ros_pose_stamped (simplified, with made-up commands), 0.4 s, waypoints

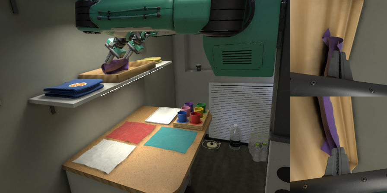R 748 -227 486, 71 4 -71, 71 4 71, 2. L 744 -36 486, 70 4 -71, 71 4 71, 2. Base. Camera -31 801 601, 52 -80 -30, -85 -52 -10
right_pose: {position: {x: 0.7484, y: -0.2269, z: 0.4856}, orientation: {x: 0.636, y: 0.670, z: 0.278, w: 0.263}}
right_gripper: {position: 0.0019}
left_pose: {position: {x: 0.7437, y: -0.0357, z: 0.4856}, orientation: {x: 0.636, y: 0.670, z: 0.278, w: 0.262}}
left_gripper: {position: 0.0019}
base: {forward: 0.0000, left: 0.0000, turn_left: 0.000}

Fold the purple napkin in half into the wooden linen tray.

right_pose: {position: {x: 0.7265, y: -0.2282, z: 0.4627}, orientation: {x: 0.636, y: 0.670, z: 0.278, w: 0.263}}
right_gripper: {position: 0.0000}
left_pose: {position: {x: 0.7212, y: -0.0364, z: 0.4634}, orientation: {x: 0.636, y: 0.670, z: 0.279, w: 0.261}}
left_gripper: {position: 0.0000}
base: {forward: 0.0000, left: -0.0002, turn_left: 0.000}
